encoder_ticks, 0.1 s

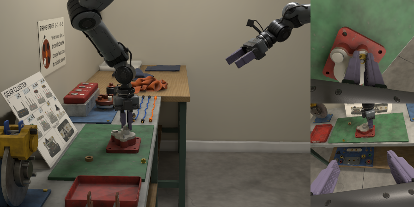R joints 47 40 -69 96 -54 17 -149, 408 -22 328, -19 81 -55, 98 22 -2, 94. L joints 26 51 -61 75 -54 -26 -67, 375 388 77, 0 0 -100, 30 -95 0, 14. Torso joints 663. Camera -1254 200 566, 97 5 -23, 5 -100 0
2585,2509,1261,3136,1435,2246,354,94,2345,2626,1348,2903,1438,1750,1285,14,663

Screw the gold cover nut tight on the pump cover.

2585,2509,1261,3136,1435,2246,354,94,2345,2626,1347,2903,1438,1750,1279,24,663
